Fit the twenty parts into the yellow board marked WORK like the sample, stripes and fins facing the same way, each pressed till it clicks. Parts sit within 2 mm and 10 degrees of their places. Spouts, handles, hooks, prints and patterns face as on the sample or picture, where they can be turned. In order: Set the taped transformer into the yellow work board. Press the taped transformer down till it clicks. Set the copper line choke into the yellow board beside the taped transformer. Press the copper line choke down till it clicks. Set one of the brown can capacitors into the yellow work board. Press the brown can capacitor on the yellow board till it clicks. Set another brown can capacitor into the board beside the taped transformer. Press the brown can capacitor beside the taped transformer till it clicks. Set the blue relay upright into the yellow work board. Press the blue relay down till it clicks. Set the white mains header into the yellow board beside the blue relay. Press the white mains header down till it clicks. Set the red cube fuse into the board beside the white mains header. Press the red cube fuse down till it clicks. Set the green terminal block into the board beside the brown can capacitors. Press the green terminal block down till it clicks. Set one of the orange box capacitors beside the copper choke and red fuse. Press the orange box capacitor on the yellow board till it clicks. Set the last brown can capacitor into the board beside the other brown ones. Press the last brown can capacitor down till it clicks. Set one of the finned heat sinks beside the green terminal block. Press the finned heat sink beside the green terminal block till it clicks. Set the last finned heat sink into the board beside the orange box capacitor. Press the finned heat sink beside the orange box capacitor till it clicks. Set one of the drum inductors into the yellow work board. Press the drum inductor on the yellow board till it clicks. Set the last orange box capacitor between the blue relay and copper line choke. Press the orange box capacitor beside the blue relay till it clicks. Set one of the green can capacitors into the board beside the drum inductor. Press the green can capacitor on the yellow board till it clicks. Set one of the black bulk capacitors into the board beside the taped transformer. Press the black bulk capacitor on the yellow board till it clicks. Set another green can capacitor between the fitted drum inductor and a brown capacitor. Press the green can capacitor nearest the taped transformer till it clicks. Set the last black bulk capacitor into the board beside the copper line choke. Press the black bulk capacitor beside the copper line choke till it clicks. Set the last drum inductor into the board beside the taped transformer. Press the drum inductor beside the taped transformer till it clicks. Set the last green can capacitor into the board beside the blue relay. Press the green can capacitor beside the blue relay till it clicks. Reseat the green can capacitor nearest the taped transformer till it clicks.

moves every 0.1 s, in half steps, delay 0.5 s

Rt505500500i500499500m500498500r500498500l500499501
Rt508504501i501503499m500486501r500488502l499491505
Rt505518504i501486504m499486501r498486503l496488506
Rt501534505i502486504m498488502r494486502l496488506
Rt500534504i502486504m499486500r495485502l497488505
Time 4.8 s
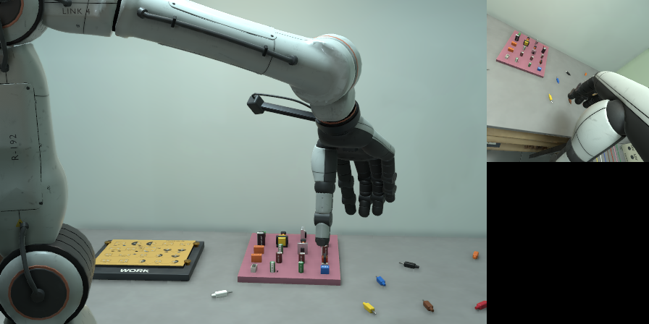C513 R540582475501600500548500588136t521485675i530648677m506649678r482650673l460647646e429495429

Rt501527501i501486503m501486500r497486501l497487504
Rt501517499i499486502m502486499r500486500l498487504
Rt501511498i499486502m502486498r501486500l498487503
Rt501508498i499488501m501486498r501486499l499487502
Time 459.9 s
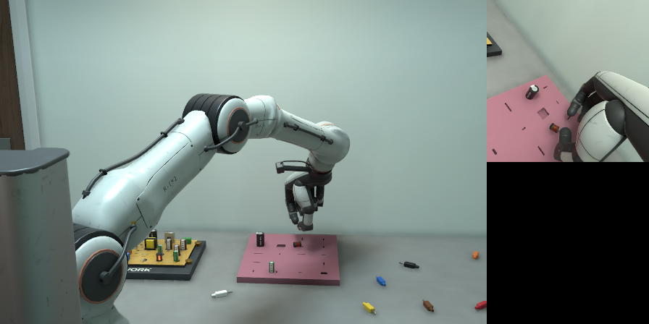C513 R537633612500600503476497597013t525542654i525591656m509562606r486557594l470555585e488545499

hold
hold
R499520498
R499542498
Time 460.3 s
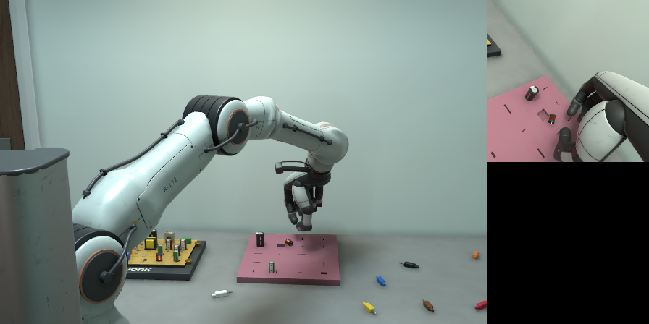C513 R536633612500600503476497597013t525542655i525591656m509562606r486557594l470555585e488545500

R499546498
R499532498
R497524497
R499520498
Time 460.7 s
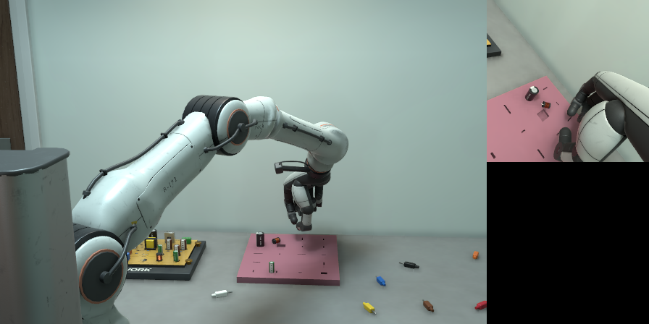C513 R536635613501600503476497597013t525542655i525591656m509562606r486557594l470555585e488546500

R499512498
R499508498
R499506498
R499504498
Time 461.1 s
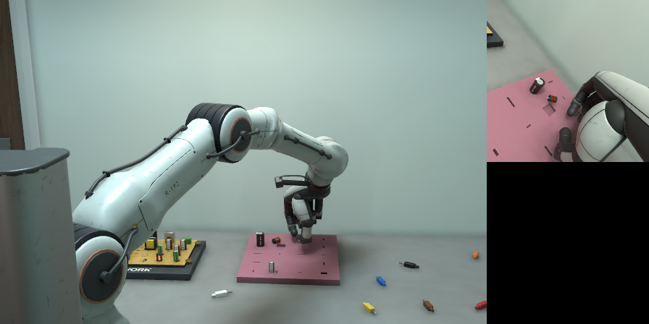C513 R536644612500600503476497597013t525542655i525591656m509562606r486557594l470555585e489549501

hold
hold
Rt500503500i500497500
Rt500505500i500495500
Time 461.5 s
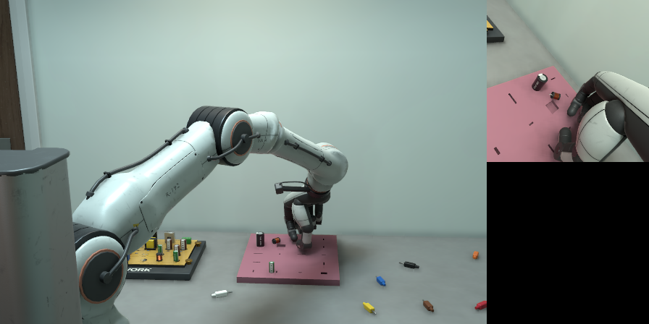C513 R536646613500600503476497597013t525542655i525591656m509562606r486557594l470555585e489551502

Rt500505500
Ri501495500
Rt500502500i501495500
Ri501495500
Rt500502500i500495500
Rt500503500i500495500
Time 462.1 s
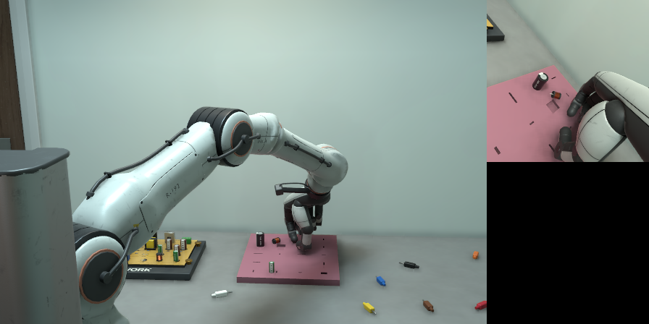C513 R536647613500600503476497597008t525545655i525588657m509562605r486557594l470555585e489551502

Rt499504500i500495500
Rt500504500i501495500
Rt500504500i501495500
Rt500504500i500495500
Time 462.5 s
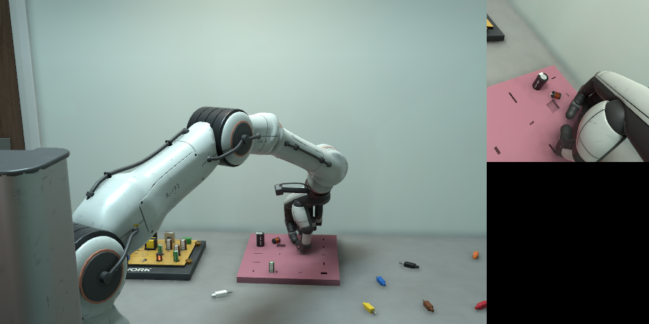C513 R536647613500600503476497597003t525548655i526583657m509562605r486557594l470555585e489551502

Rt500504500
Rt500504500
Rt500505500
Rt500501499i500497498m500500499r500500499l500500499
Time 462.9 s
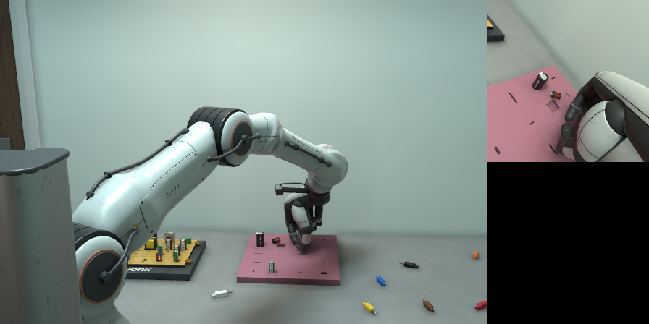C513 R536647613500600503476497597000t524552655i526577657m509561605r486557594l470555585e489551502

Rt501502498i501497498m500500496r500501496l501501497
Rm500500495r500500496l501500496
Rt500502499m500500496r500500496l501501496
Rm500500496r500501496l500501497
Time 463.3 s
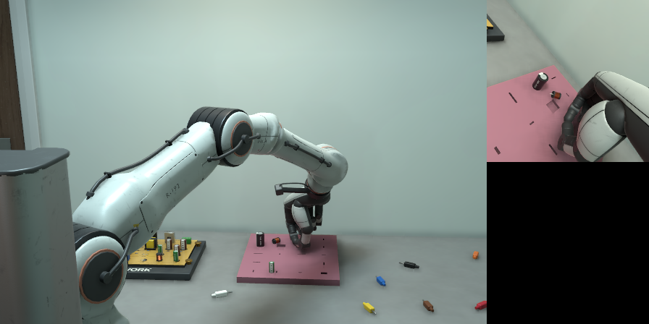C513 R536647613500600503476497597000t524556655i526575658m509561605r486557594l470555585e489551502

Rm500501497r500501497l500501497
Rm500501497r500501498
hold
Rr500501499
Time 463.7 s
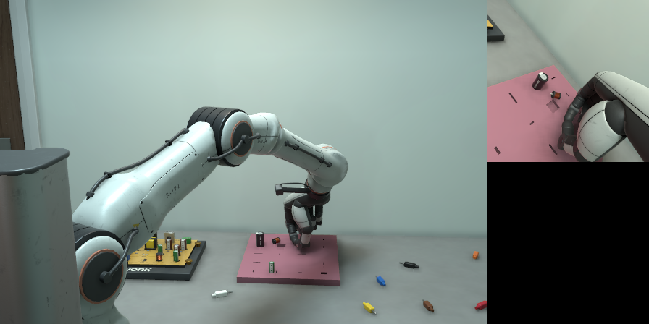C513 R536647613500600503476497597000t525557654i527574657m509562601r486557590l470556581e489551502

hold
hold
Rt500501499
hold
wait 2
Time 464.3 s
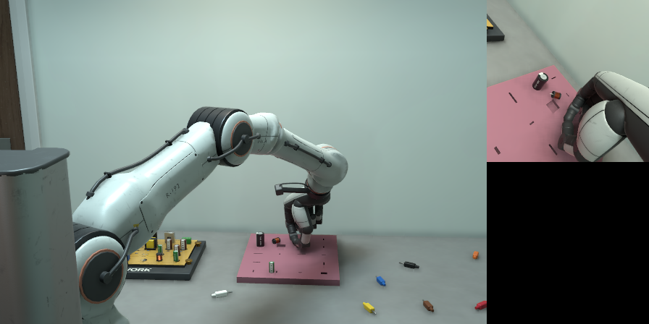C513 R536647613500600503476497597000t524556654i527574657m509563597r486559586l470557578e489551502

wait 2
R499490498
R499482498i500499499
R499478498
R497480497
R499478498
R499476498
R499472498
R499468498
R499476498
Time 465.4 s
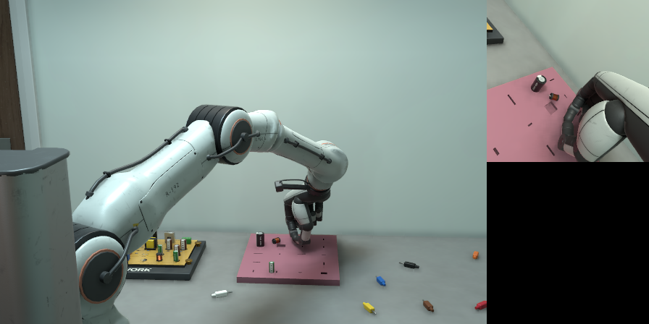C513 R536644613501600503476497597000t524556654i527574657m509563597r486559586l470557578e489549501

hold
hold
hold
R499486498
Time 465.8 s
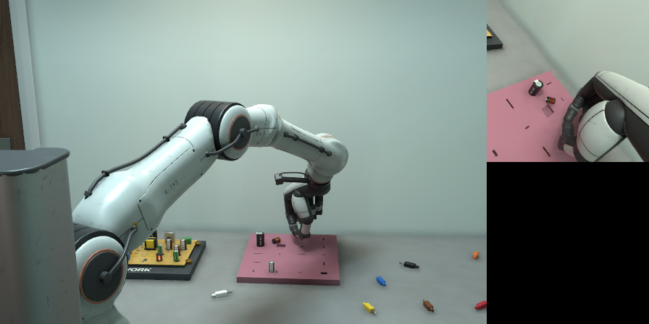C513 R536638613500600503476497597000t524556654i527574657m509563597r486559586l470557578e488547500

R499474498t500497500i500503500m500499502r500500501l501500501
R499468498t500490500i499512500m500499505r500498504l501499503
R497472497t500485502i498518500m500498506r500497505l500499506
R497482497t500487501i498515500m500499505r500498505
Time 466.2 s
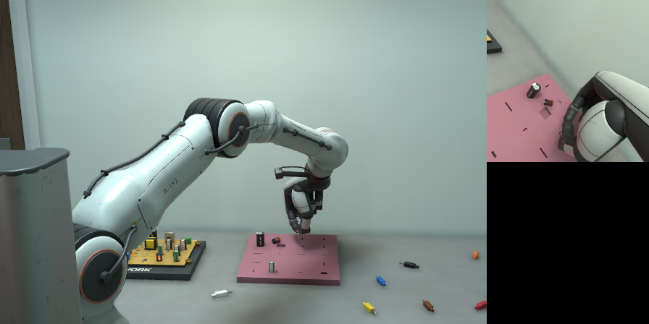C513 R536637613500600503476497597000t524556654i527574657m509563597r486559586l470557578e488547500

Rm500500503r500500503
Rt500498499m500501503r500501502
hold
R499498498t505502508i503494502m498498494r499499494l501499496
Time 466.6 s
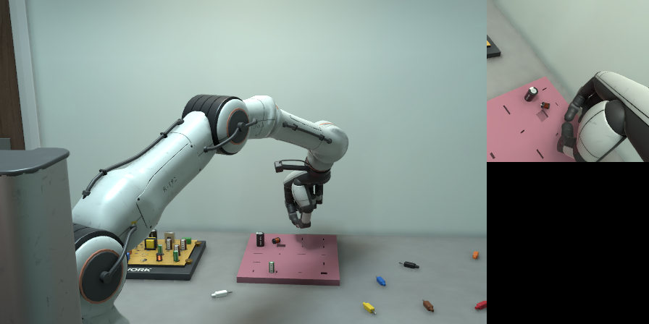C513 R536631613500600503476497597004t524548655i526585657m509561601r486557590l470556581e488544499

Rt506510505m498499493
Rt506512504m499499493l501499496
Rt505515500i502494501m500499494r500498495l501498496
Rt503509501i502494501m500498494
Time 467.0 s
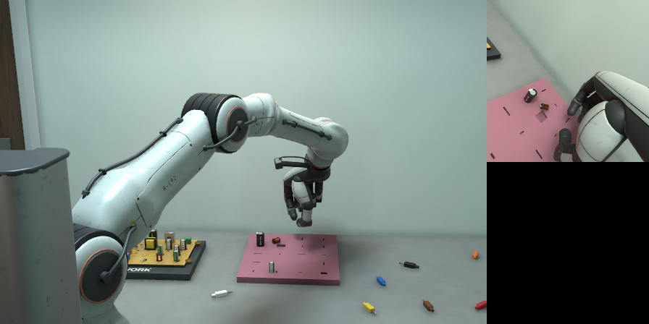C513 R536631612500600503476497597015t524540655i525593657m509561605r486557593l469556584e488544499

Ri502494501m500498495
Rt501501503i501494501m500498496r500500498
Rt500499503i500494501r500500499
Rt500499504i499494501
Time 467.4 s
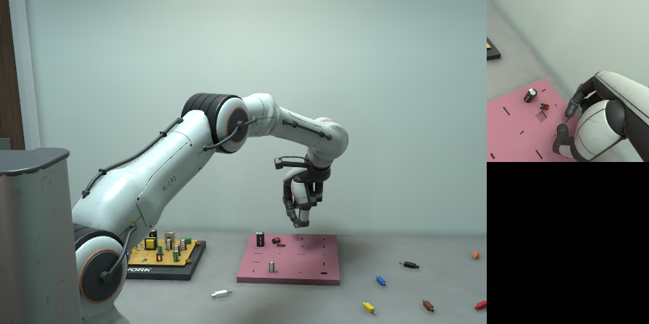C513 R536631612500600503476497597000t531552660i528586659m508560597r486555587l470555579e488544499

Rt500498503i500494500
Rt500498503i500494500
Rt500498503i500495501
Rt500498503i500497502
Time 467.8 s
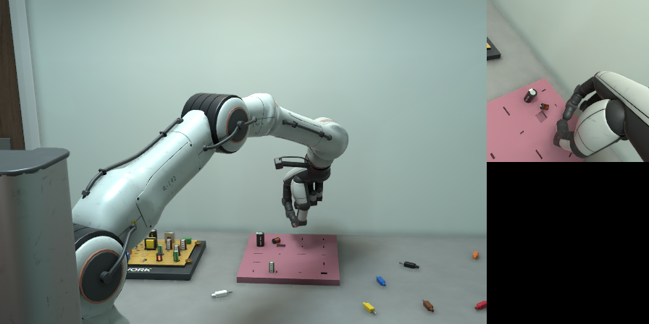C513 R536631612500600503476497597000t533556663i530578660m508557591r486553584l470553577e488544499

Rt499486504i499494500
Rt500498502i500502503
Rt500500502i500504504
Ri500506504
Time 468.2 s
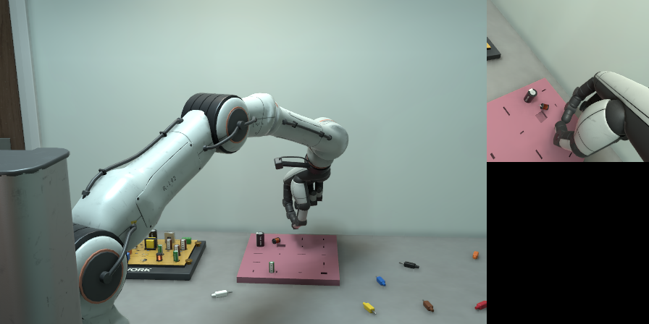C513 R536631612500600503476497597000t533553668i530572662m508557591r486553584l470553577e488544499

Ri500504503
Rt499500501i500504503
Rt498498502
Rt498496503i500503503
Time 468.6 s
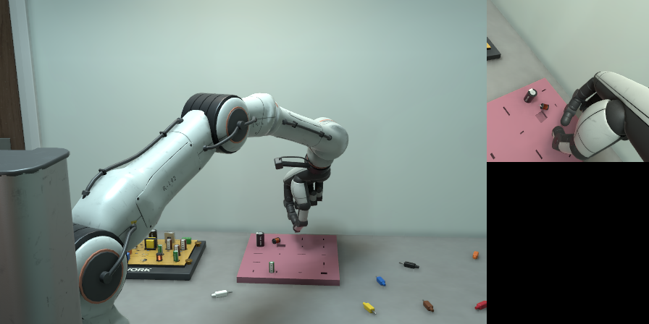C513 R536631612500600503476497597000t532548671i529572665m508557591r486553584l470553577e488544499

Rt498495503i500503502
Rt499494503i500503502
Ri500503502
hold
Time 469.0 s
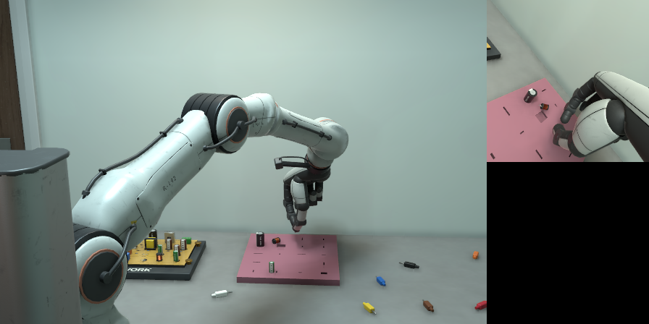C513 R536631612500600503476497597000t531548674i529578670m508557591r486553584l470553577e488544499

Ri500502502
Ri500502502
Ri500503502
Ri500503502
Ri500504502
hold
Ri501503502
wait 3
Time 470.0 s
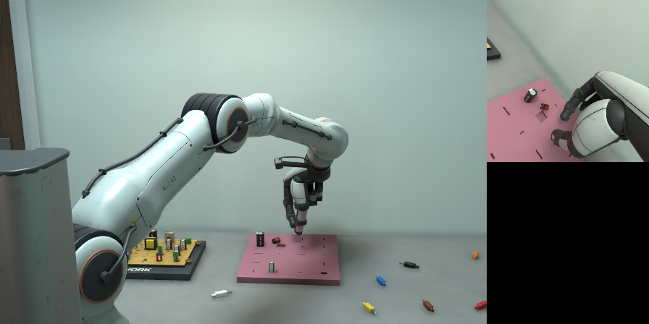C513 R536631612500600503476497597009t530542677i529587677m508557591r486553584l470553577e488544499

hold
R494486500
R487476500500496497500
R470470502502486490500
R451474504504478486500
R440482506506474482500
R437492506506472482500
R439500505507472484500
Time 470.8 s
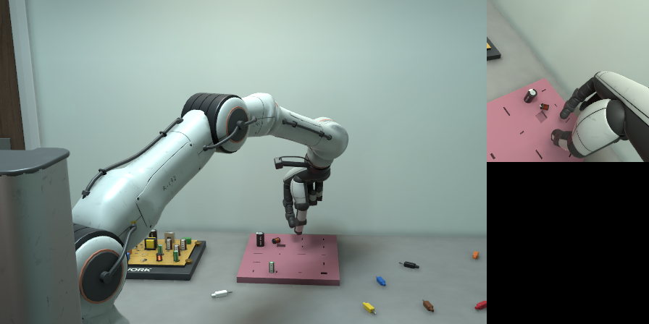C513 R535629613501600503476497597010t530542677i530589678m508557591r486553584l470553577e487543499

R440506503508472485500
R452514501508478488500
R464520501506484492500
R480522501
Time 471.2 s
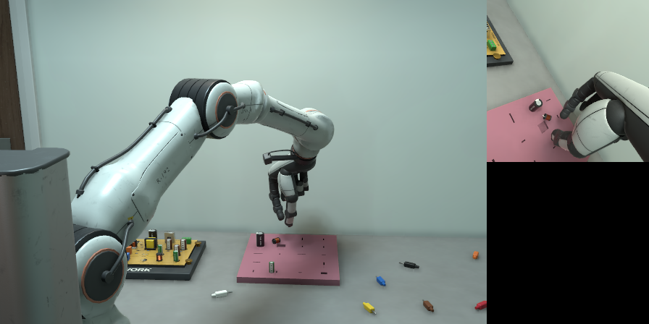C513 R525625614511599508460497591010t530542677i530589678m508557591r486553584l470553577e480535498

R492516499500496500500
hold
R499500498
hold
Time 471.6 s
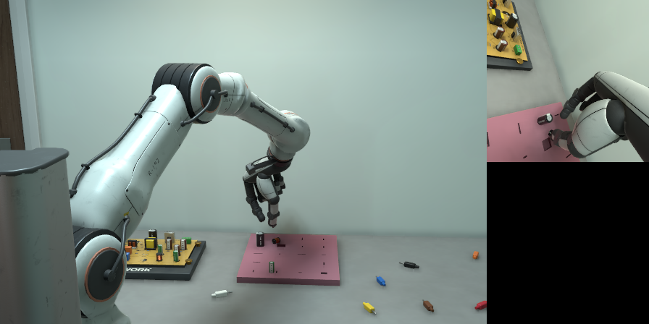C513 R515627616520597516443498582010t530542677i530589678m508557591r486553584l470553577e475530497

hold
R495506504
R492512506
R494524505
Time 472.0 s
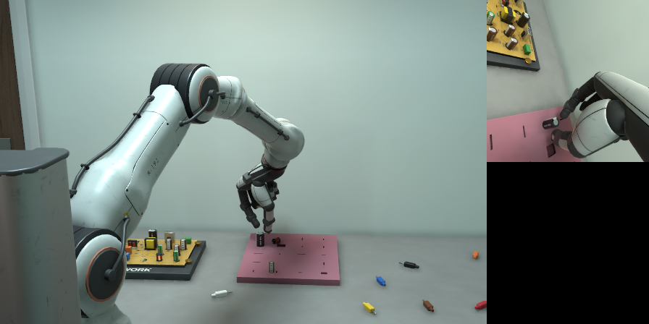C513 R513630616521596517441498580010t530542677i530589678m508557591r486553584l470553577e475531498

R498526501503500500500
R499524498
R499516496
R499506498
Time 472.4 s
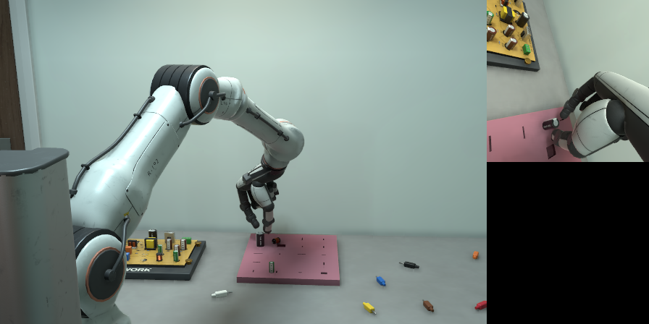C513 R512632617520596517441498580010t530542677i530589678m508557591r486553584l470553577e475532499

hold
hold
hold
Rt500504500i501498500
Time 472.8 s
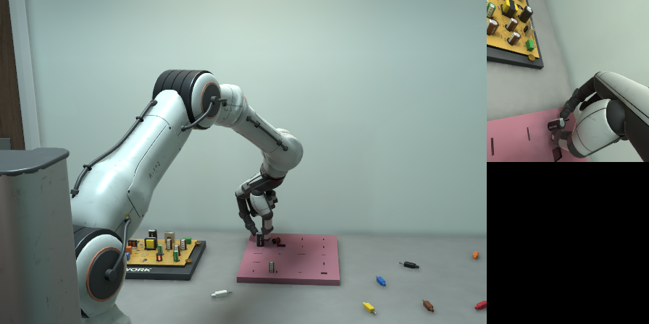C513 R512637618520596518441497580010t530542677i530589678m508557591r486553584l470553577e476534500

hold
Ri500498500
Rt500503500i500498500
Rt500504500
Rt501504500
Ri499498500
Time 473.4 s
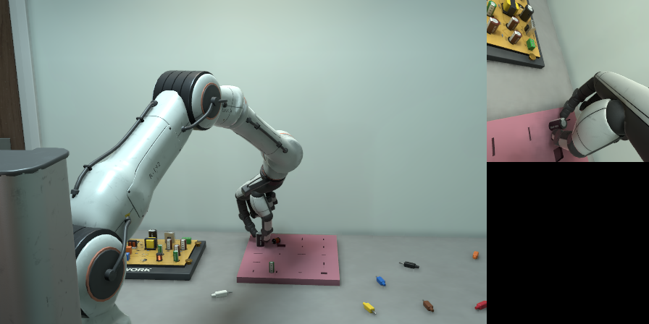C513 R512637618520596518441497580006t530545677i531588678m508557591r486553584l470553577e476534500

Rt501504500
hold
Rt501504499
Rt501502499
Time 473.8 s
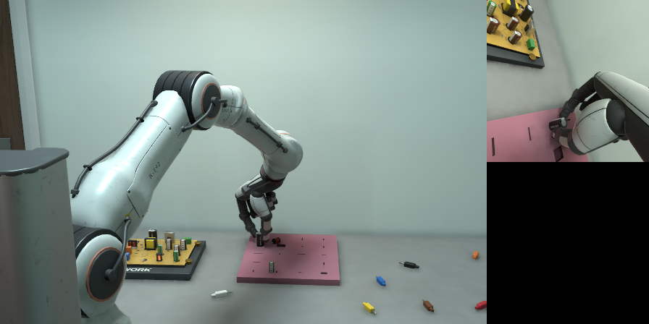C513 R512637618520596518441497580004t530547677i531588679m508557591r486553584l470553577e476534500

hold
hold
hold
hold
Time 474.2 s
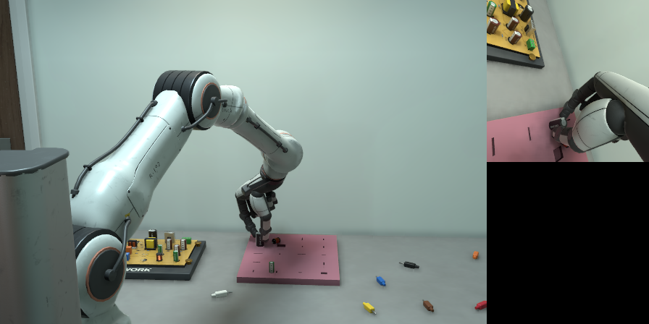C513 R512637618520596518441497580003t530548678i530588679m508557591r486553584l470553577e476534500

R500500497
hold
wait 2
R499492498
R499484498
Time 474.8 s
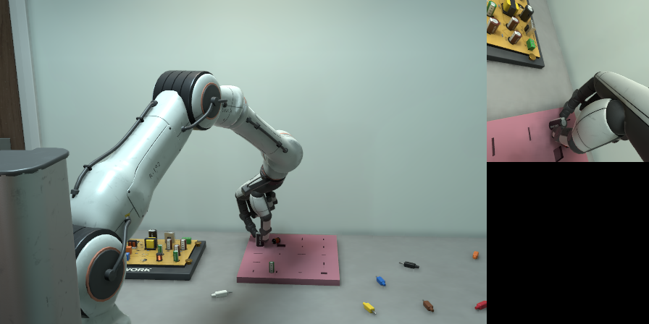C513 R512637618520596518441497580004t531547677i530588679m508557591r486553584l470553577e476534500

R499474498
R500472497
R500480497
hold
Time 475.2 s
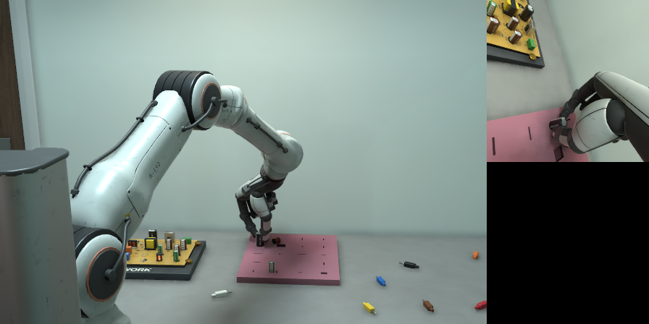C513 R512637618520596518441497580004t531547677i530588679m508557591r486553584l470553577e476534500

hold
hold
hold
hold
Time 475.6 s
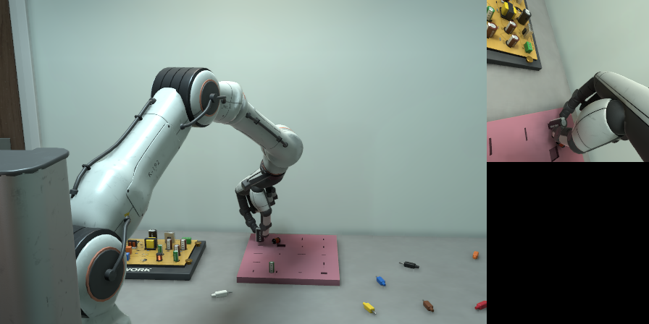C513 R512633617520596518441497580004t531547677i530588679m508557591r486553584l470553577e475532499

hold
hold
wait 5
R493486501
R484474500
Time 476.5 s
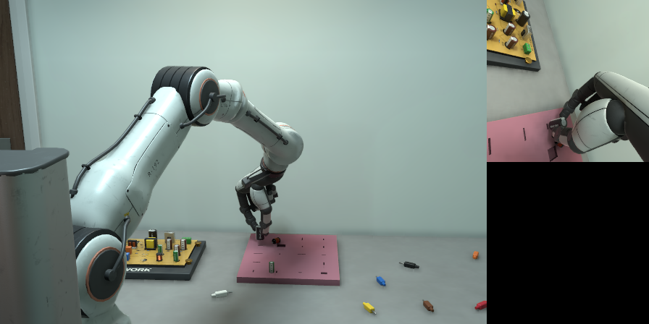C513 R512633617520596518441497580004t531547677i530588679m508557591r486553584l470553577e475532499

R466468500
R445470499500498500500
R422470500
R405474502500498500500
R398480502500496500500
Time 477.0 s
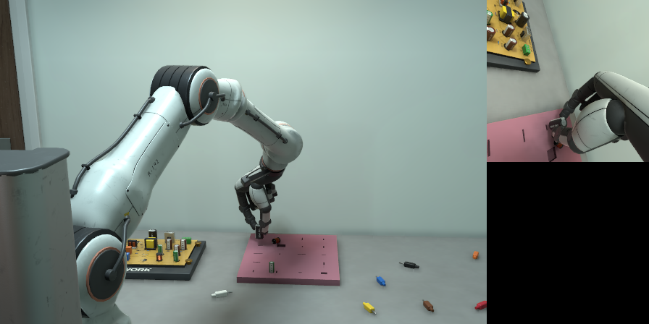C513 R510630618520596518441497580004t531547677i530588679m508557591r486553584l470553577e474531498

R395484502
R393486503
R395486502500496500500
R392488502
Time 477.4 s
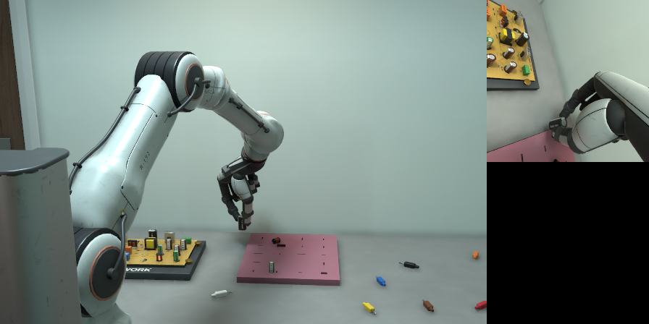C513 R495624618520596519440497580004t531547677i530588679m508557591r486553584l470553577e467524495

R396490501
R395490502500496503500
R395494502
R398498502501496502500
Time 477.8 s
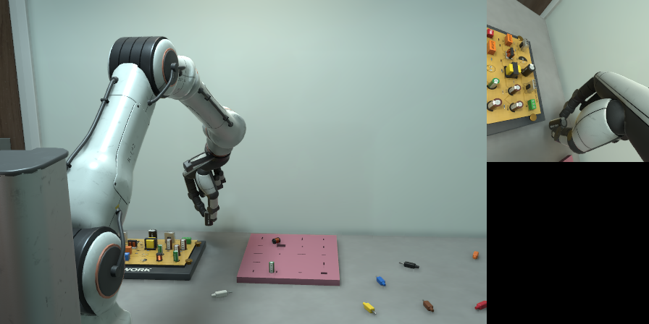C513 R471621619520596519438497578004t531547677i530588679m508557591r486553584l470553577e457518493

R402504501
R420518502500498500500
R443532501500498500500
R469540500501498502500
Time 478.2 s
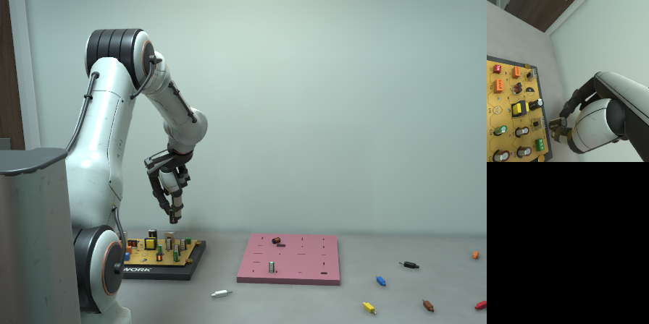C513 R448620620519596519436497577004t531547677i530588679m508557591r486553584l470553577e448515492

R493540498
R502532499
R502520499
R500508497
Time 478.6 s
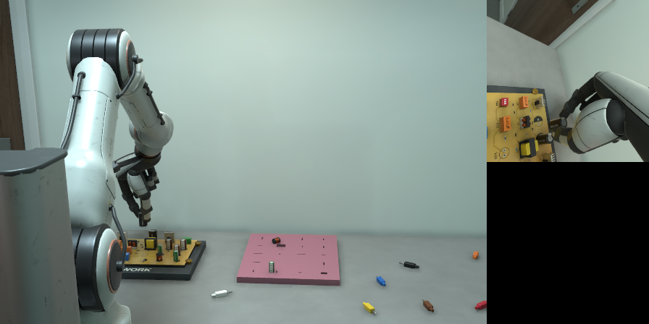C513 R430624621519596519435497576004t531547677i530588679m508557591r486553584l470553577e441516494

R502502496
hold
hold
hold
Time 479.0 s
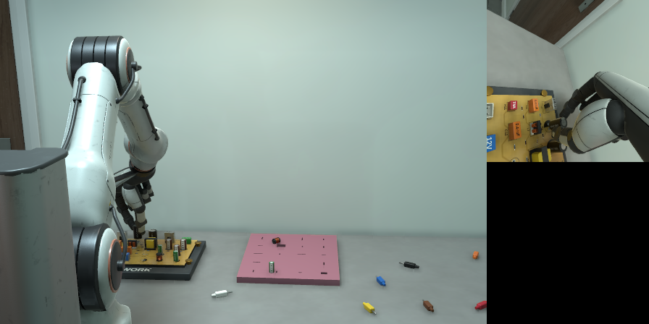C513 R429632621518596520435497576004t531547677i530588679m508557591r486553584l470553577e441519496

hold
hold
R502496499
hold
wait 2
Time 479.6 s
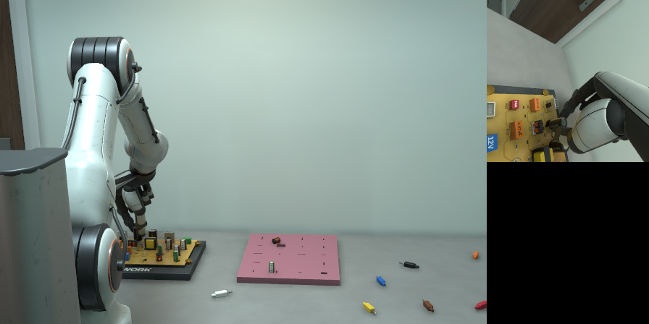C513 R429632621518596520435496576004t531547677i530588679m508557591r486553584l470553577e441519496

R502502499502500499500
R500504497
R500504497
R502502499
R503502497
R502502496
R500500497
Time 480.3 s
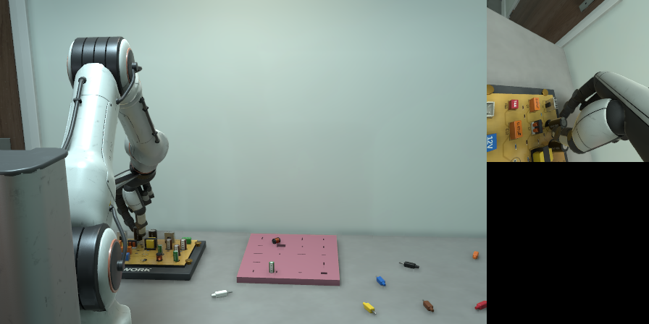C513 R429632621519596521435496576004t531547677i530588679m508557591r486553584l470553577e441519496

hold
hold
Rt502495500i499502500
Rt504496500
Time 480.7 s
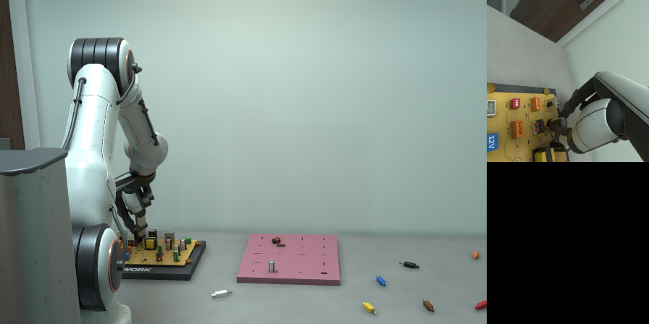C513 R429634621519596521435496576004t531547677i530588679m508557591r486553584l470553577e441519497

Rt505497499i499502500
Rt500496500i500502500
R502498499t497498500i501502500
Rt495499500
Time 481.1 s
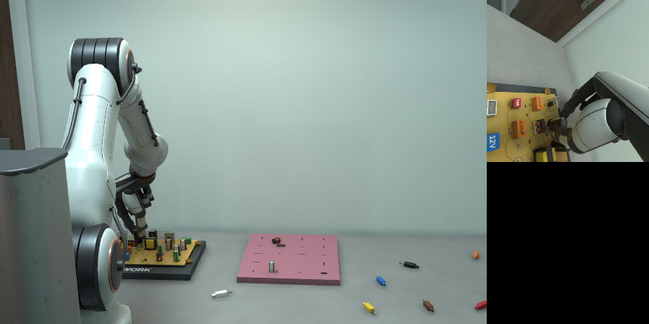C513 R429634621519596521435496576004t531547677i530588679m508557591r486553584l470553577e441519497

Ri500500499
hold
Rt499500500i500499499
Ri500499500
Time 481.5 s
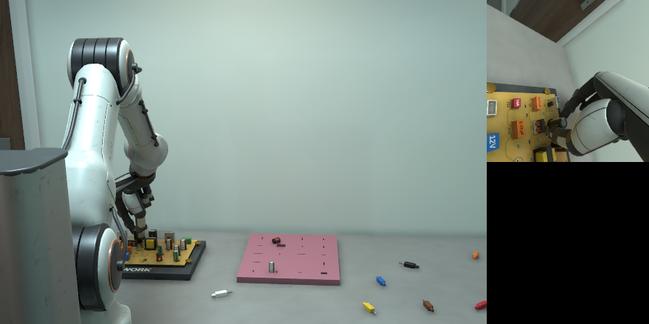C513 R429634621519596521435496576010t534542677i529590679m508557591r486553584l470553577e441519497

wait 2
R502488499
R502476499497500503500
R501470502495500507500
R501474504491500511500
R497482513486500517500
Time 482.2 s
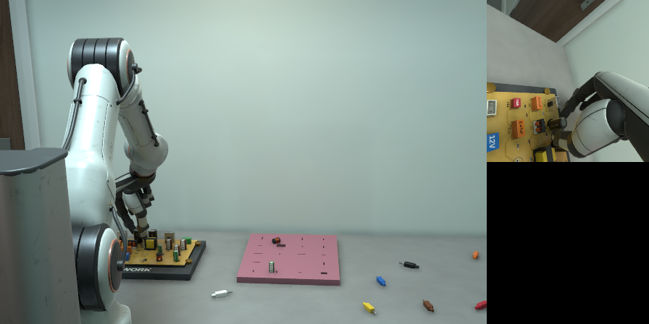C513 R429634621519596521435496576010t530542677i530590678m508557591r486553584l470553577e441519497

R494490521483500520500
R491498523483498520500
R490502522485498520500
R495504512490500513500
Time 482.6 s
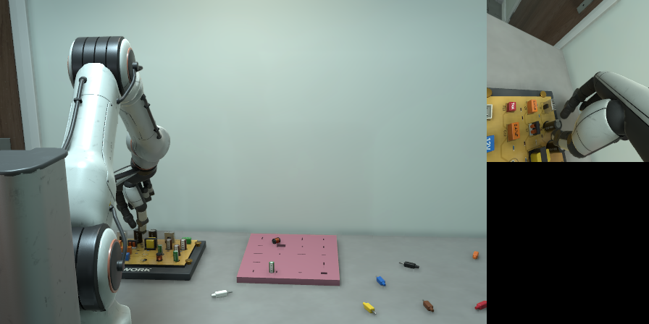C513 R429629621515597517435497576010t530542677i530590678m508557591r486553584l470553577e442519497

R500504503
R500508497
R502512496
R502518496
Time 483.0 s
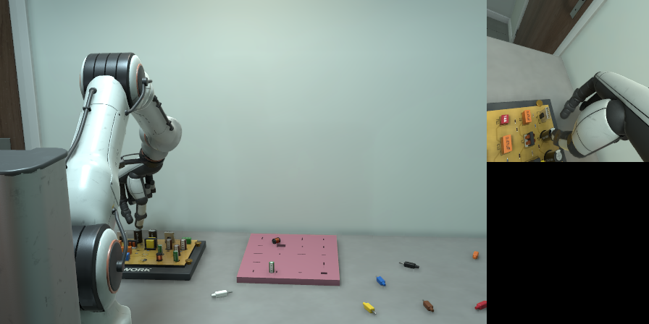C513 R426628626500600504434497575010t530542677i530590678m508557591r486553584l470553577e444528505

R502524496t500499501
R500532494t499498501
R500538494t499496502
R498540494t499494502
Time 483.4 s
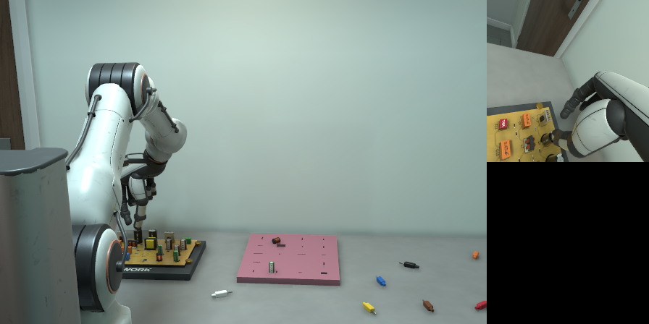C513 R426630626498600502435497576009t530543677i530590678m508557591r486553584l470553577e445530506

Rt501491503
R499540496t501489503
Rt500487503
R499540493t500485502
